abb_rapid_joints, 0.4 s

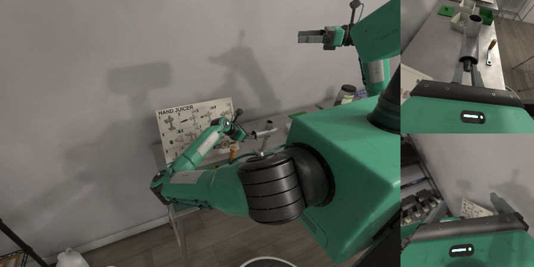R joints 61 48 -13 134 -105 66 28, 496 -168 617, 67 73 -10, 73 -68 -5, 110. L joints 48 26 -63 95 -91 51 -44, 564 -71 146, 0 -85 -53, -100 1 -1, 20. Torso joints 766. Base. Camera -123 471 796, 74 -29 -60, -37 -93 -1
T_ROB_R: MoveAbsJ [60.9,47.6,-13.4,133.9,-105.1,66.1,28.4], vmax, fine, tool0;
T_ROB_R: g_MoveTo 110.0;
T_ROB_L: MoveAbsJ [47.7,25.7,-62.5,95.1,-90.8,50.6,-44.4], vmax, fine, tool0;
T_ROB_L: g_MoveTo 19.6;
Set_torso [766.0];
Set_base [0.0,0.0,0.0];

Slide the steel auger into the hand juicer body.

T_ROB_L: MoveAbsJ [47.7,25.6,-62.5,95.0,-90.8,50.6,-44.3], vmax, fine, tool0;
T_ROB_L: g_MoveTo 44.6;
Set_base [-0.2,0.3,0.0];
